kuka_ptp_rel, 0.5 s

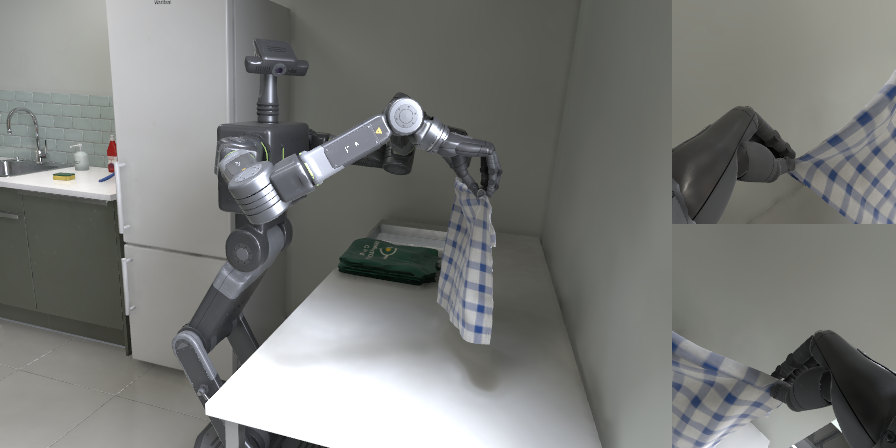R joints 82 55 -52 85 74 -59 8, 620 -317 1275, 40 14 -91, 86 29 42, 1, tips 16 34 126, 23 50 126, 3 51 127, -13 47 122, -28 49 110. L joints 85 7 -59 95 26 -97 59, 553 -47 1275, 42 -4 -91, -90 8 -42, 0, tips 14 -39 125, 20 -50 125, 4 -48 126, -13 -47 122, -28 -49 110. Torso joints 392. Base. Camera 629 -1311 1450, -29 92 -26, 95 31 4

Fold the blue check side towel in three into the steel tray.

R: PTP_REL {A1 2.22, A2 -3.72, A3 1.64, A4 -13.71, A5 5.71, A6 -0.16, A7 -13.47}
R: GRIP(0.2)
L: PTP_REL {A1 2.81, A2 -6.79, A3 -1.61, A4 -9.49, A5 -1.90, A6 2.28, A7 0.83}
